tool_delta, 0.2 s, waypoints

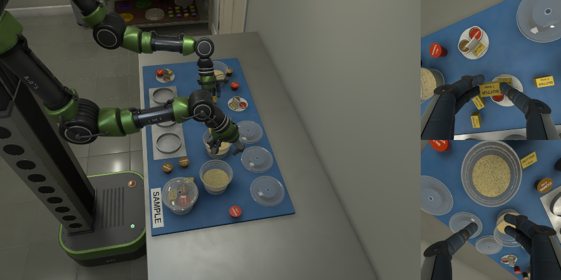R 70 836 628, 8 99 15, -92 2 38, 45, tips 0 -31 145, 12 31 146, -12 31 146. L 37 887 934, 26 95 15, -19 20 -96, 28, tips 0 23 145, 12 -19 145, -12 -24 147. Base. Camera 985, 1 78 63, 100 -2 0

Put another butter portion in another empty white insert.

R500499500500500500501t500500500i500500500m500500500 L502528507501500510485t500495499i500500500m500506498 B500500500
